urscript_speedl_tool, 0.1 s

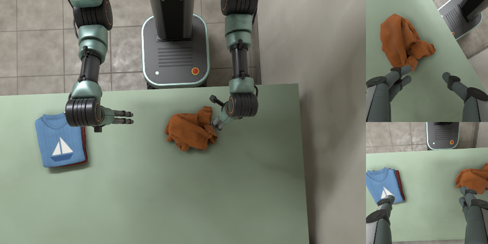R -241 948 69, 0 100 0, 100 0 5, 126, tips 0 -75 146, 12 74 147, -12 74 147. L 152 1067 96, -11 99 -3, 57 9 82, 62, tips 0 40 146, 12 -39 147, -12 -39 147. Base. Camera 1215, 1 100 6, 100 -1 0

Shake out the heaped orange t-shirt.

speedl(in_tool([0.000, 0.000, 0.000, 0.00, 0.00, 0.00]), a=5) # right
rq_move(0) # right
set_thumb([0.000, 0.000, 0.000]) # right
set_index([0.000, 0.000, 0.000]) # right
set_middle([0.000, 0.000, 0.000]) # right
speedl(in_tool([0.011, -0.010, 0.040, 0.06, 0.03, 0.69]), a=5) # left
rq_move(146) # left
set_thumb([0.000, 0.000, 0.000]) # left
set_index([0.000, 0.000, 0.000]) # left
set_middle([0.000, 0.000, 0.000]) # left
set_base([0.000, 0.000, 0.00])
